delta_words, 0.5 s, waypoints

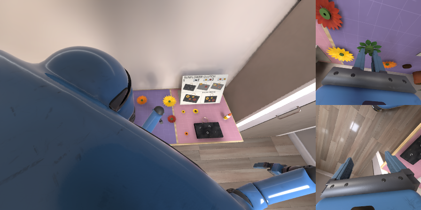R 618 719 -37, 0 100 0, -71 0 71, 94. L 1 871 431, -3 91 42, -100 0 -8, 23. Base. Head 45 60. Camera 954, 0 87 50, 100 0 0

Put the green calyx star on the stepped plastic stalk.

R right 0 L left 138 up 94 away 98 ccw 10 close 23 B500500500
